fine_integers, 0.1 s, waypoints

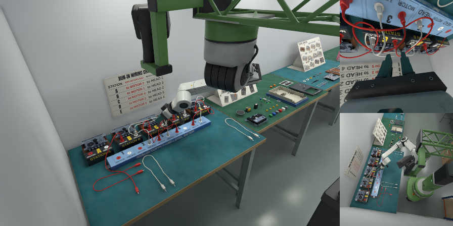R 799 8 160, 61 37 -70, -52 85 0, 26. Base. Camera -74 448 812, 73 -43 -53, -54 -84 -5
79889,781,15969,-6386,22747,2666,2600,0,0,0

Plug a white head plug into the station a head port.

76355,2399,17742,-6197,24133,2153,2600,-4,39,-1
